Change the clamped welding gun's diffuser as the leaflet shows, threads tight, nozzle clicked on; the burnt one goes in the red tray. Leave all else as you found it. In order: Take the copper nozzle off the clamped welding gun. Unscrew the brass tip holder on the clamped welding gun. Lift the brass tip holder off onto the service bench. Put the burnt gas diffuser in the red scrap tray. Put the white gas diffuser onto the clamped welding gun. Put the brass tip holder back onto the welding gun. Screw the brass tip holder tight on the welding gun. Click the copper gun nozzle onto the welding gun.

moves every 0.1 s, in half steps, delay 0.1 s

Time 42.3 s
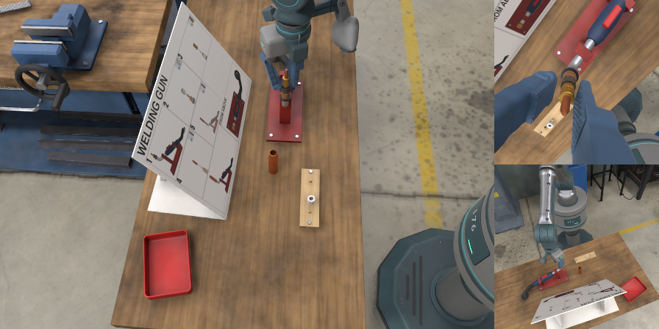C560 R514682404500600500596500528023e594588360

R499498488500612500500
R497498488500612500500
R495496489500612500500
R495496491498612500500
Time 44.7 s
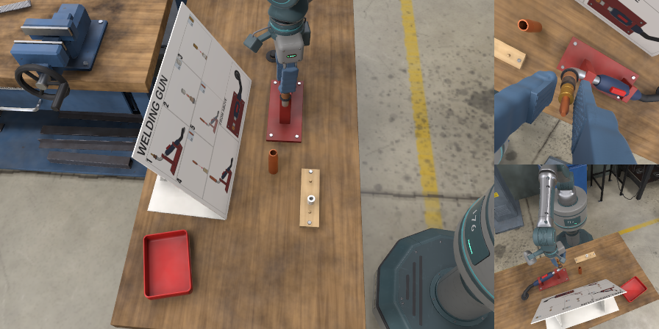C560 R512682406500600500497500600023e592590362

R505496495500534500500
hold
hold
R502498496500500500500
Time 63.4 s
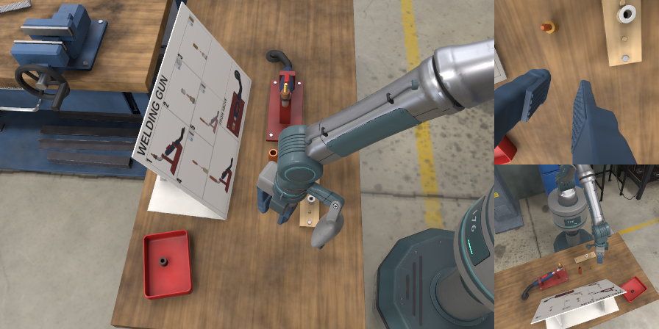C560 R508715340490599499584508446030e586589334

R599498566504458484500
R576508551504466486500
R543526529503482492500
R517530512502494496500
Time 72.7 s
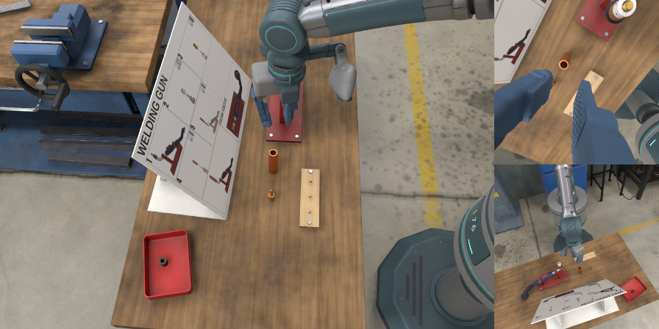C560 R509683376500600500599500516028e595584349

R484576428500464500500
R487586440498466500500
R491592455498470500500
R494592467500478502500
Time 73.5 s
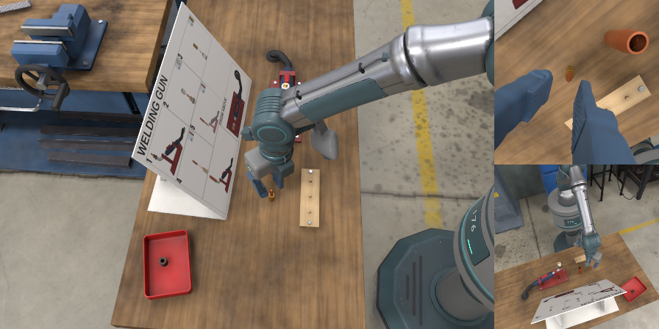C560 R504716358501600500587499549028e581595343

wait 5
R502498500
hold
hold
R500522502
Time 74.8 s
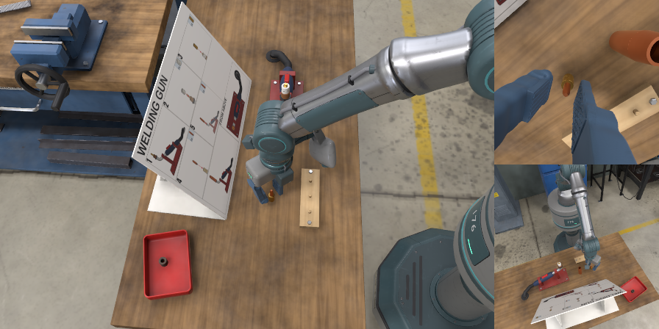C560 R504725359500600500587500550028e577599344

R496524498
R498510496
R500502498
hold
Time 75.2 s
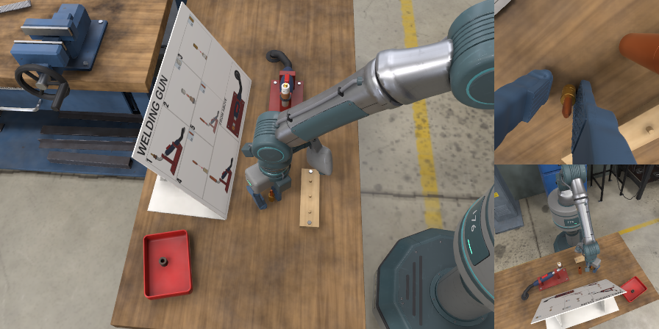C560 R503732358500600500587500550028e574603344

hold
R502498500500502500484
hold
R502496500500500500500
hold
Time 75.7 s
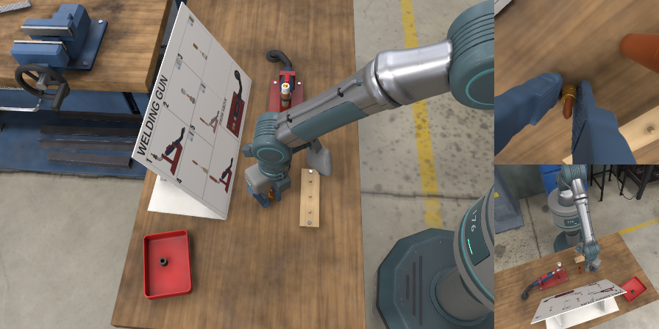C560 R503732358500600500587500549015e573603344

hold
R502498498
R502484498
R502460498
R502428500
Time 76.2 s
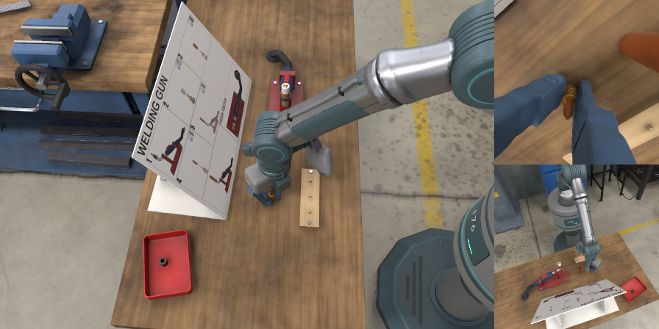C560 R503730358500600500587500549014e574603344

R502406500
R502394504500498500500
R505392513500496500500
R507392525500492500500
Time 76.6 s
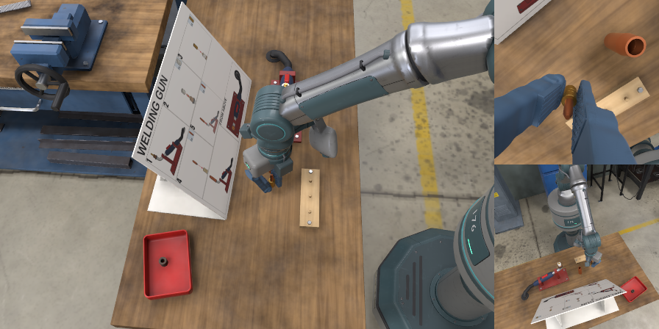C560 R503710359500600500587500550014e581594343

R510394535498488500500
R510400548498486498500
R511406556500486500500
R516420568500484500500
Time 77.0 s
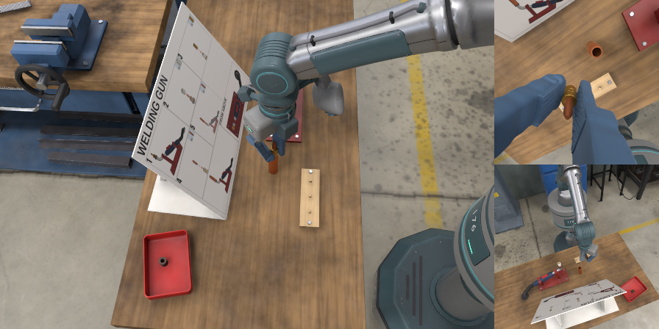C560 R505689367500600500582500557014e589587345

R521434581500484500500
R521454595500484498500
R522472601502484500500
R522486601502486500500
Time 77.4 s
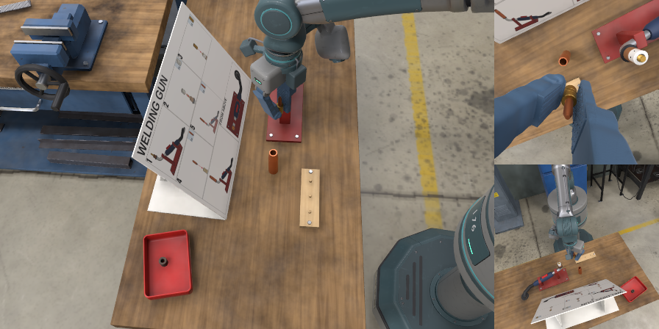C560 R509677385500600499575500567014e594585351

R521492597502488500500
R517504577500490500500
R511520546500494500500
R506522517
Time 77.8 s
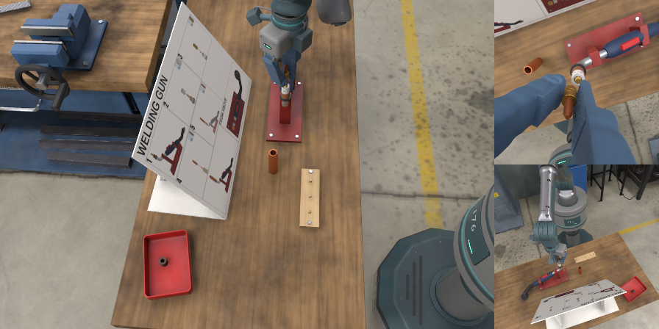C560 R512677404500600499569501573014e594588360

R504512502
hold
R502496498502500500500
hold
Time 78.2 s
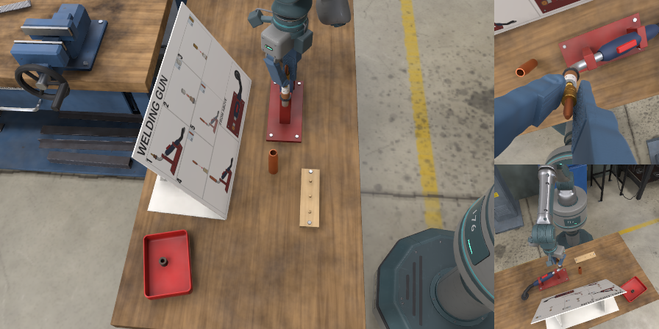C560 R513680405500600499568500573014e594589361

R500500496
R501504494
R501508494
R500508496
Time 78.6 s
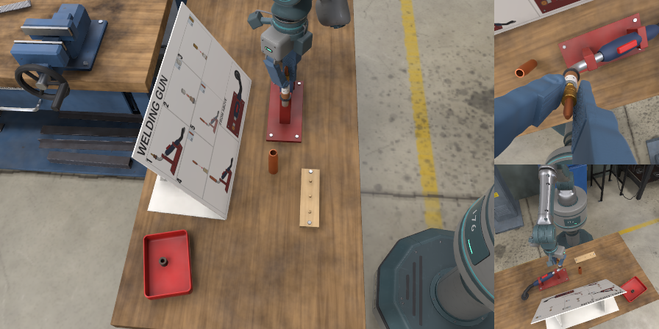C560 R513681405500600500568500573014e594589361

R502508498
R502504498
R502500496500514500500
R502500496500540500500
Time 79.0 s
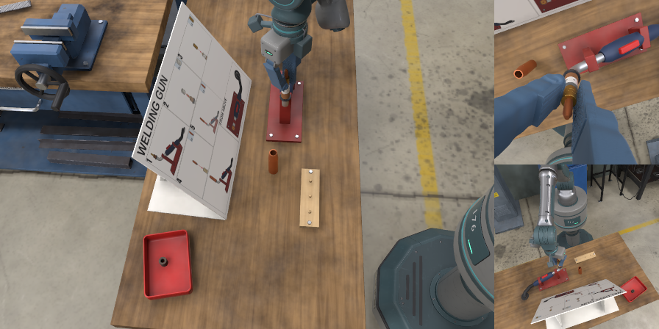C560 R513682405500600500569500572014e593589361

R505500495500570500500
R505500493500598500500
R505500491500616500500
R503500490500622500500
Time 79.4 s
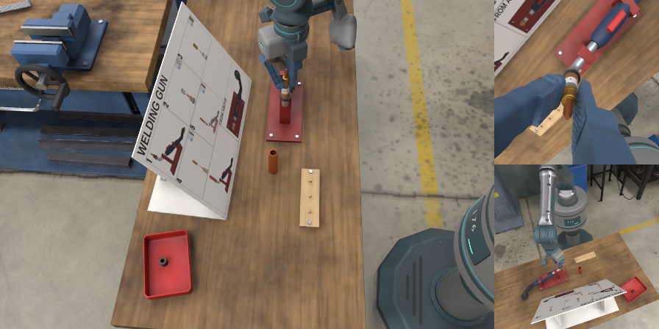C560 R513682404500600500594500534014e594589361

R501500490500622500500
R499500490500620500500
R499500490500620500500
R497500492500620500500
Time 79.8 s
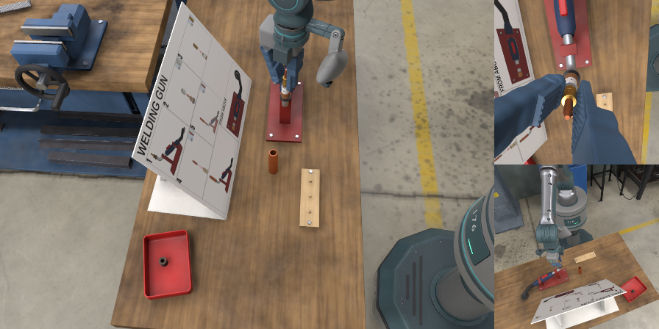C560 R513682403500600501580500440014e594588360

R495500491498620500500
R495500493500618502500
R495500495500618502500
R494500497500620500500
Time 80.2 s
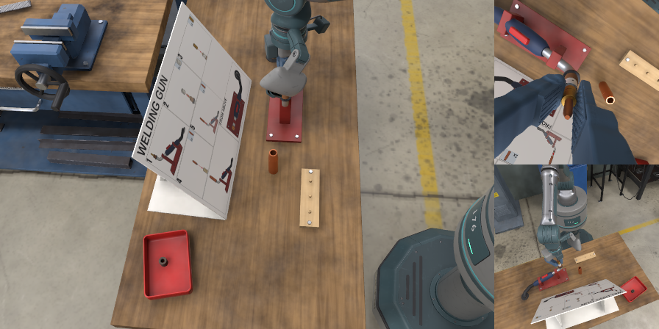C560 R512682402500600500505500400014e593588360

R494500499500620500500
R494500499500620500500
R494500501500620502500
R496500503500620500500
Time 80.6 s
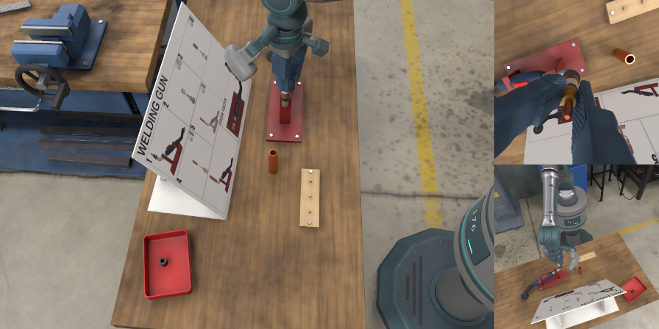C560 R511683402501600500426500433014e592590360

R498500504500620500500
R498500504502620500500
R499500506502620500500
R502500504502620500500
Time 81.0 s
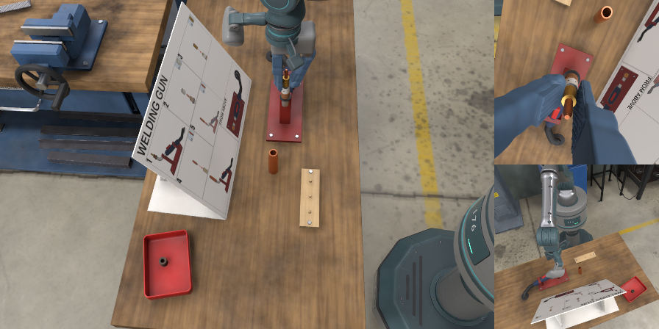C560 R510683403500600500401500515014e591590361

R503500504500620500500
R505500505500618500500
R506500503500620498500
R508500503500620498500
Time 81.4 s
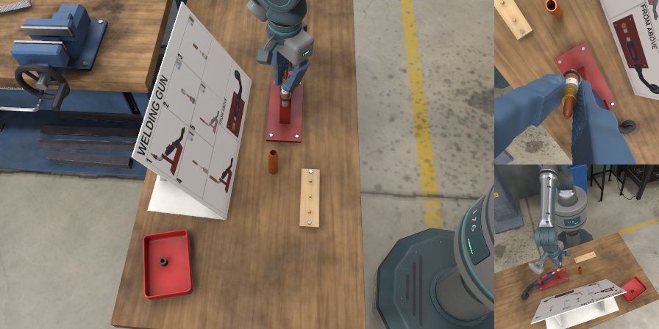C560 R510683405500600500448500585014e592591361

R508500501500608498500
R506500499500586498500
R504498498500558500500
R502492498500526500500
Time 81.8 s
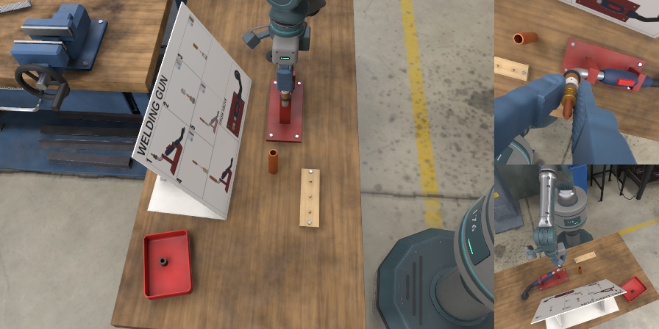C560 R512683405500600500512500599014e592590362

R502490498
hold
hold
R502496498500500500500
hold
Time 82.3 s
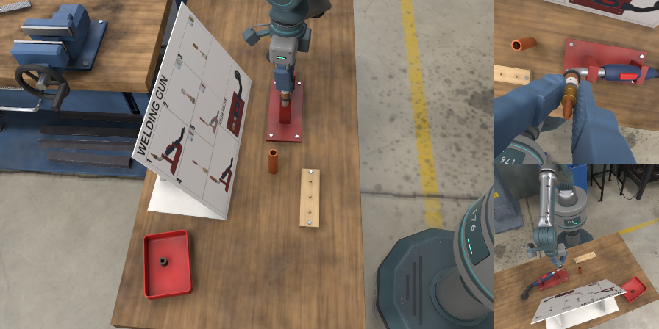C560 R512683405500600500524500597014e593590362

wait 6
R502498498500500500509
hold
hold
hold
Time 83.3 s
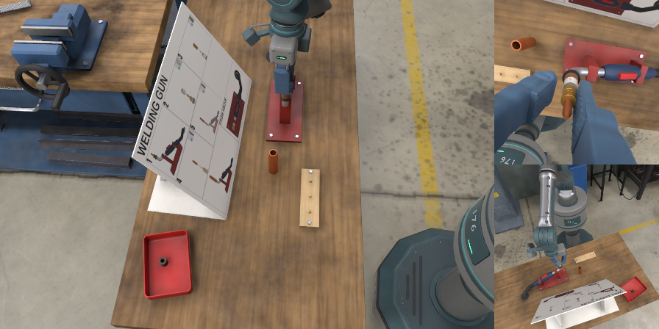C560 R512683405500600500524500597023e592590362

R502496498500496500500
R502496500500480500500
R502496504500462500500
R498496502500440502500
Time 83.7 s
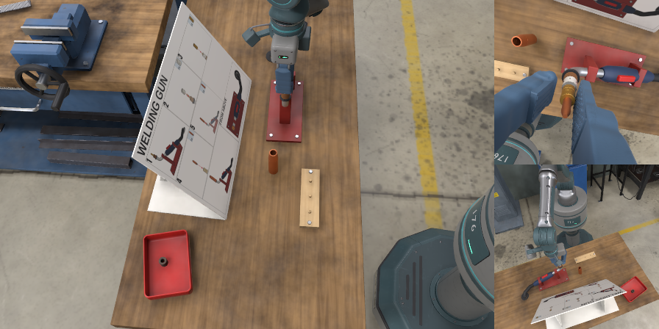C560 R512683406500600500514500599023e592590362

R494496499500420502500
R493498495502400500500
R493498493502388500500
R493496489500382502500
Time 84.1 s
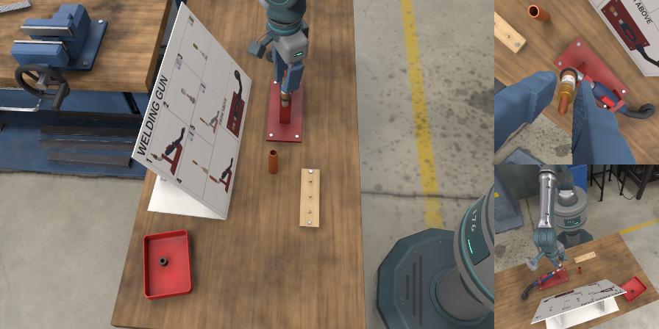C560 R510683406501600500453500588023e591591362

R495496489500380502500
R497496490500380502500
R499498488500380500500
R501498488500380500500
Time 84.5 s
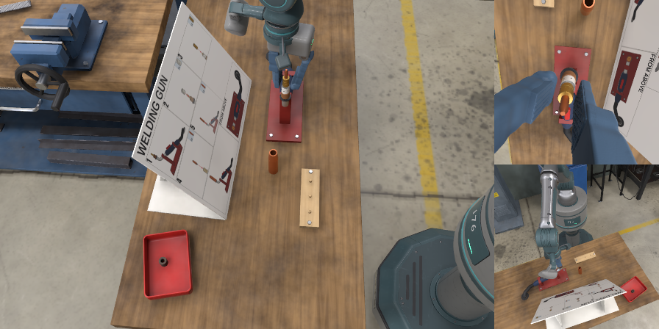C560 R509682404500600500402500520023e591591361

R504498486500380502500
R508496487500380502500
R509496489500380500500
R509496491500380500500
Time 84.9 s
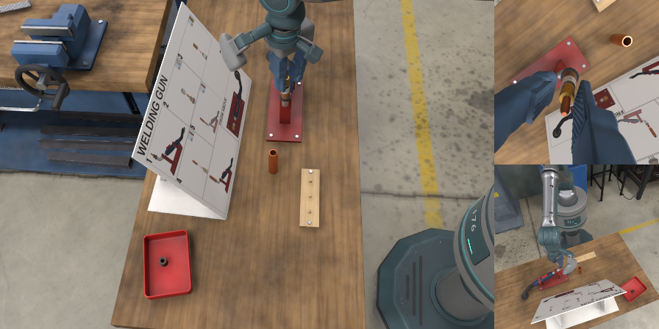C560 R510682402500600500422500437023e592590360

R511498493498382500500
R513498495498382500500
R512498497500380500500
R512496499500380500500
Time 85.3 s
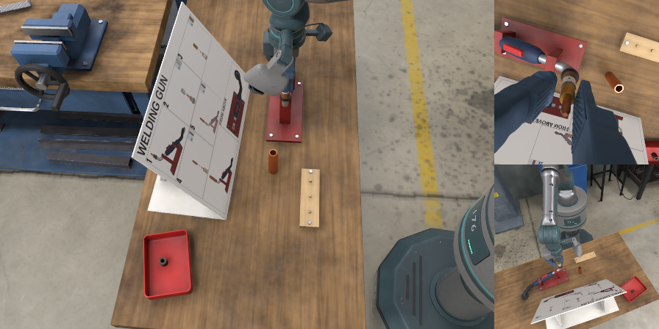C560 R511683401500600500488500401023e593589360

R512496501500380500500
R512498503500380500500
R509498505500380500500
R507498507500380500500
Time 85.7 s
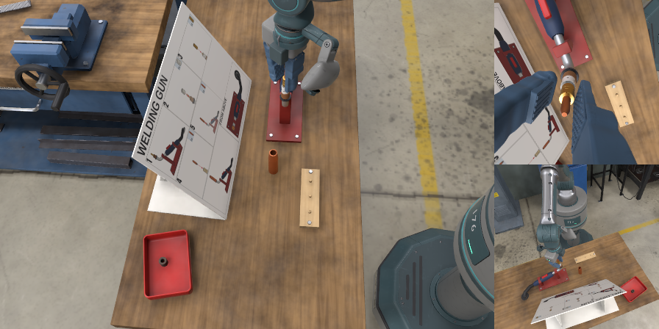C560 R514683402500600500577500436023e594588359

R505498509500382500500
R503498510500382500500
R501496508500384500500
R499496506502396500500
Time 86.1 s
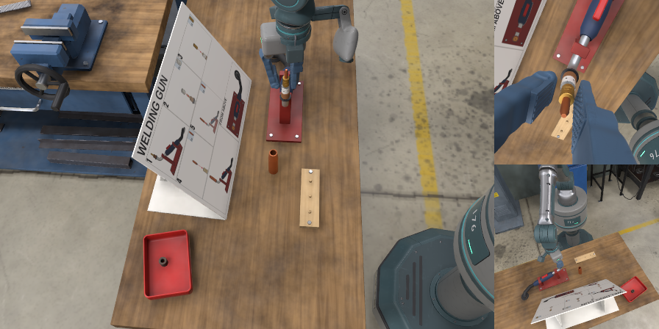C560 R514683404500600499598500517023e594588361

R498498504502412502500
R496498500500432502500
R496498498500452500500
R498496498502476500500
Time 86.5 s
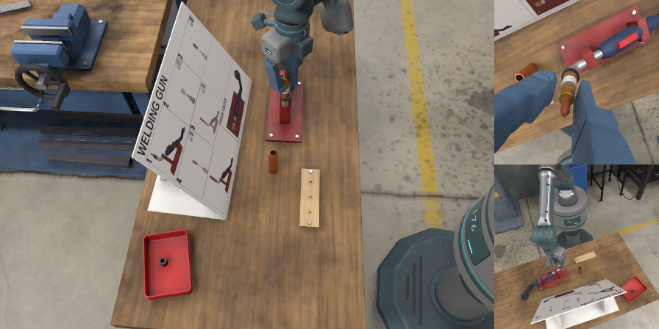C560 R513683405500600499572500570023e594589361

hold
hold
hold
hold
hold
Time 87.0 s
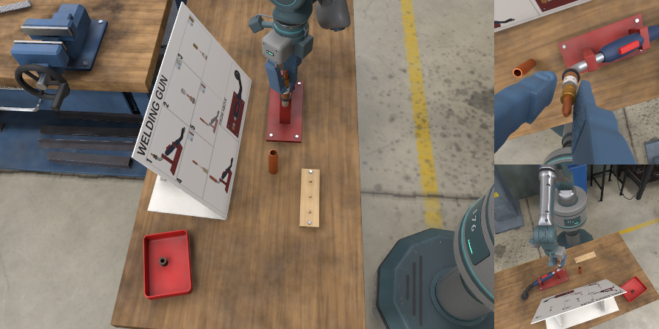C560 R513682405500600500567500574023e594589361

R500498496
hold
R502498496
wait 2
R502496498500500500488
hold
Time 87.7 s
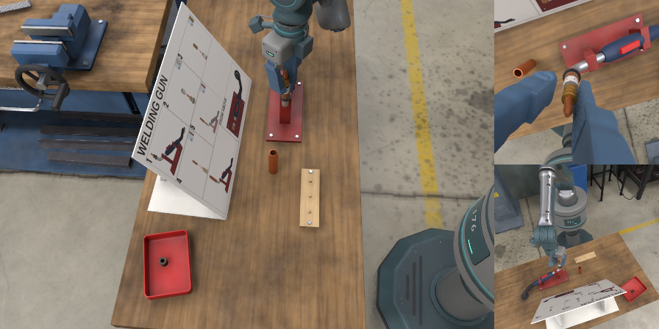C560 R513683405500600500567500574023e594589361

hold
hold
hold
R502498496500516500500
R504498497500540500500
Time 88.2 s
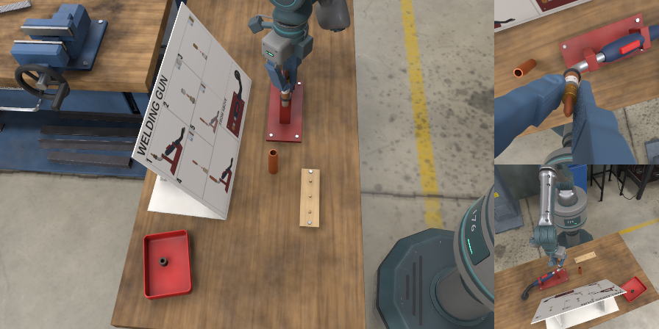C560 R513682405500600500567500574014e594589361

R505498495500568500500
R505498493500594500500
R505498491500608500500
R503498490498612500500
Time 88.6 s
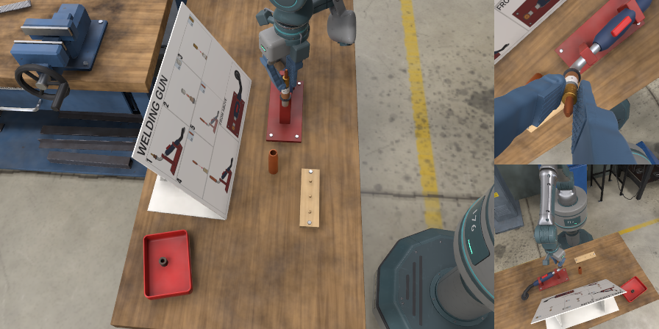C560 R513682404500600500593500536014e594588360

R501498490498612500500
R501498490500612500500
R499498490500612500500
R497498492498612500500
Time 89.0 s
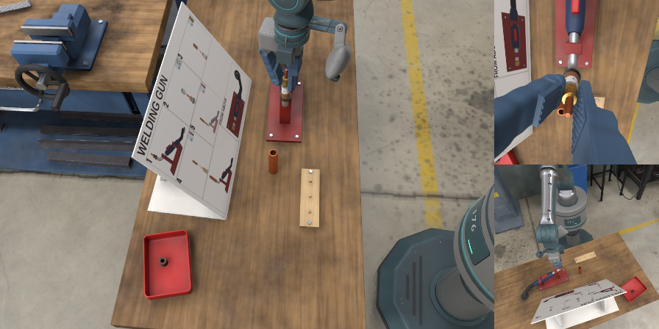C560 R513683402500600500590500456014e594588360

R497498492498612500500
R497498494500610500500
R495498495500610500500
R495498495500612500500
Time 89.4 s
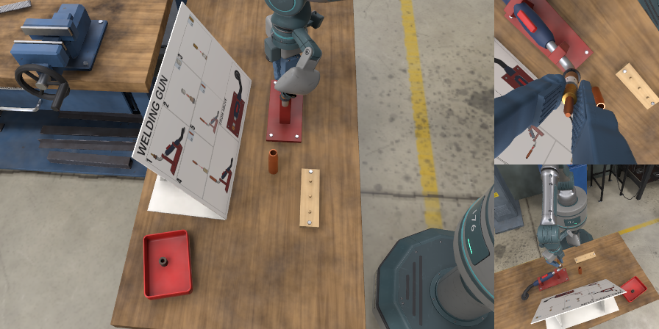C560 R512683402500600500529500404014e593588359

R494498497500612500500
R494498499500612502500
R496498500500612502500
R496498502500612500500
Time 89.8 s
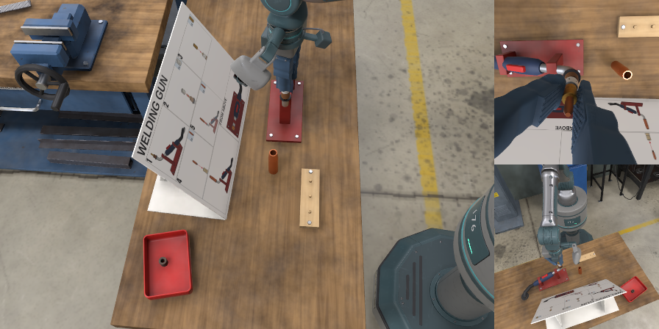C560 R511683402500600500450500414014e592589360

R498498502500612500500
R498498504502610500500
R500498504502610500500
R502498504500612500500
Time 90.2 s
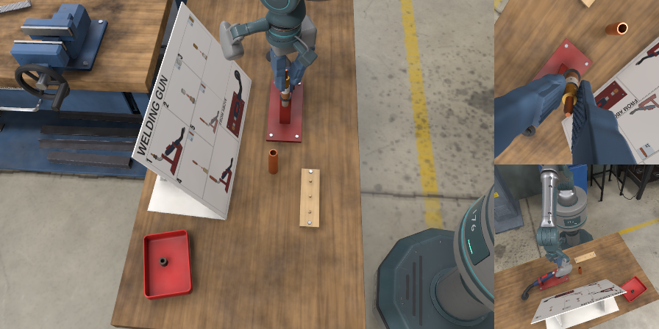C560 R510683403500600500405500468014e592590361

R503498504500612500500
R503498504500612498500
R506498503502612498500
R506498503502612498500
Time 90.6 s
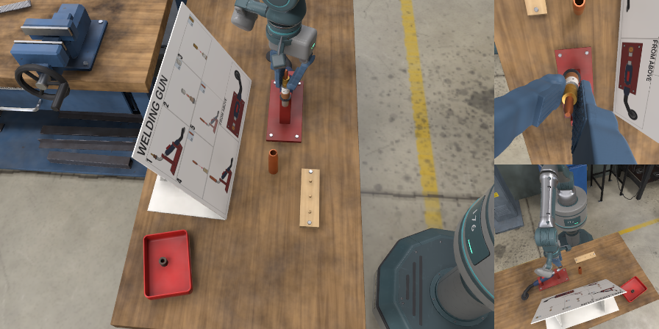C560 R510683404500600499417500556014e591591362

R508498501500612500500
R508498499500612500500
R508498499500598498500
R506498497500578498500
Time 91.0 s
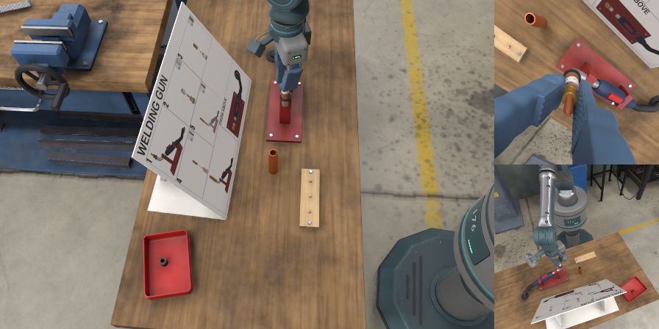C560 R511683405499600500475500597014e593590362

R504498497500550498500
R502498496500522500500
hold
hold
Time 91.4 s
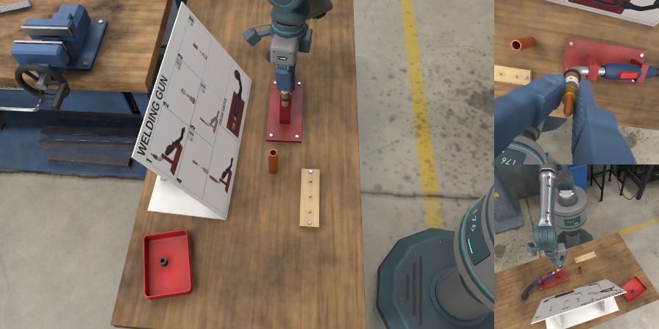C560 R512683405500600500525500597014e593590361

R502498498500498500509
hold
hold
hold
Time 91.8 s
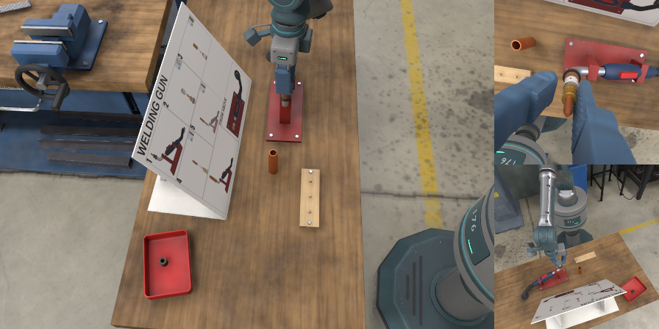C560 R512683405500600500524500597023e593590361

R500496498500496500500
R500496500500482500500
R500498502500462500500
R498498502500440500500
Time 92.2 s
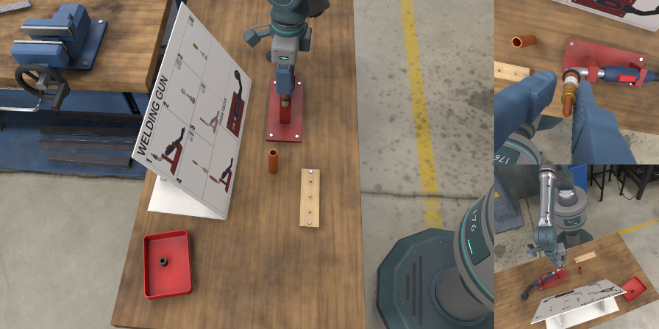C560 R512683405500600500515500599023e593590362

R496498500500420500500
R493496495500400500500
R493496493500386502500
R493496491500380502500
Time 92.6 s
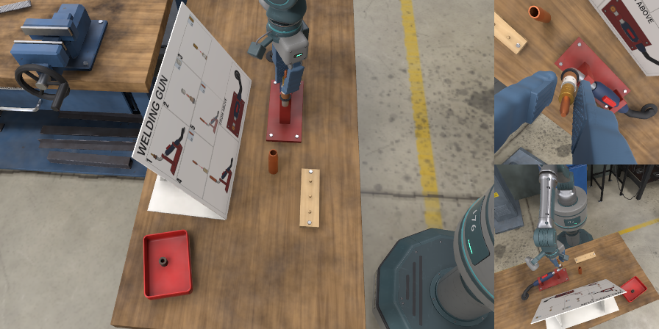C560 R510683405501600500454501589023e591591362

R495496489500380502500
R497498488500380502500
R499498488500380502500
R501496488500380502500
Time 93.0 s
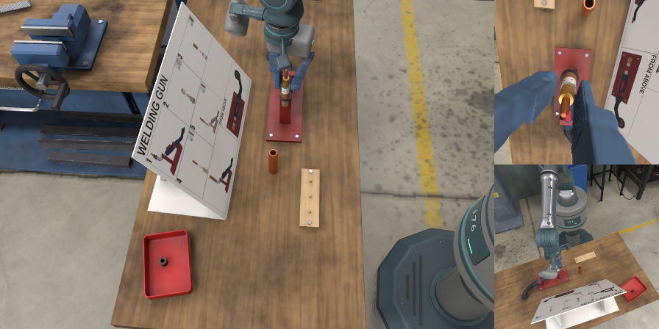C560 R509683404500600500402500520023e591591361

R503496488500382502500
R505498489500382502500
R507498489500380500500
R509498489500380500500
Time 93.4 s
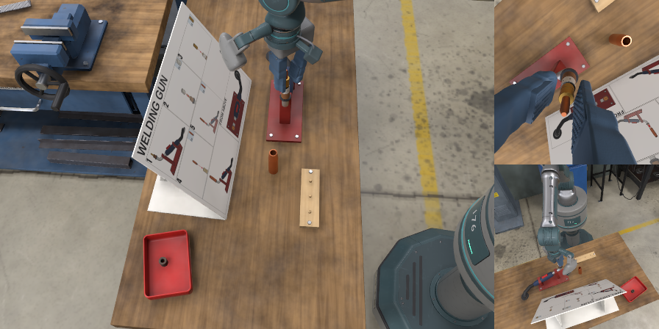C560 R510683402500600500422500438023e592590360

R511498491500380500500
R513496495500380502500
R512496497500380502500
R514496500500380500500
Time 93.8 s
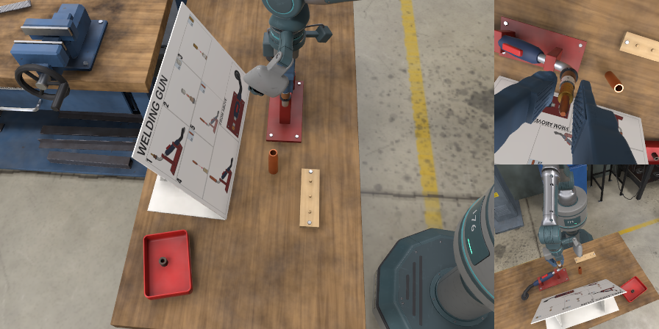C560 R512683401499600500498500400023e593589359

R512498501500380498500
R509498505500380500500
R509498507500380500500
R509496507500380500500
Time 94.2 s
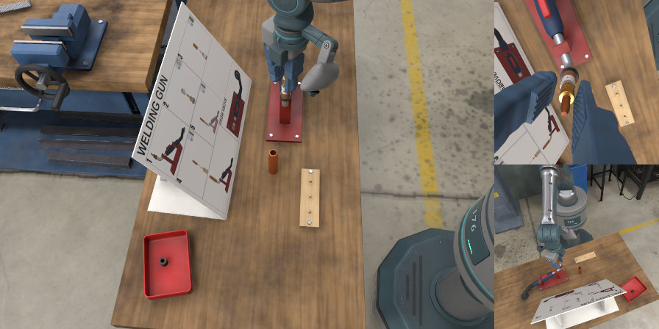C560 R513683401500600500576500435023e594588359

R507498507500380500500
R503498508500380500500
R501498510502384500500
R497496508502396500500
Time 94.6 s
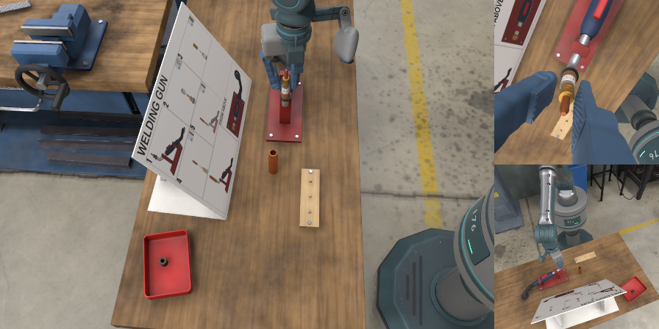C560 R514683404500600499598500518023e594588360

R496496503500412500500
R496498500500434500500
R496498498500454502500
R498496496502476502500
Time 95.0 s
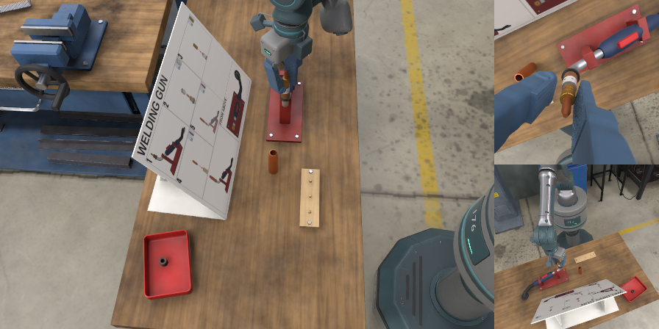C560 R513683405501600500572500569023e593589361

hold
R502496498500500500500
hold
hold
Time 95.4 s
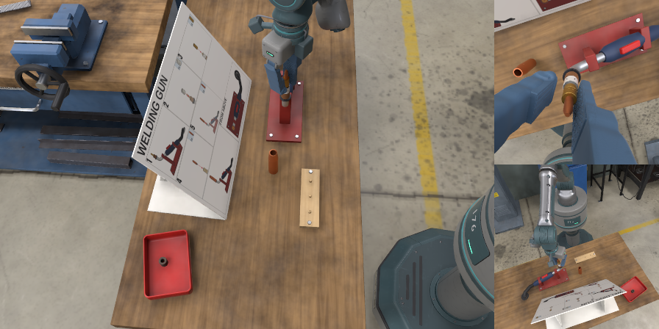C560 R513683405500600500567500574023e593589361

R500498496500500500488
hold
hold
hold
R502498498500506500500
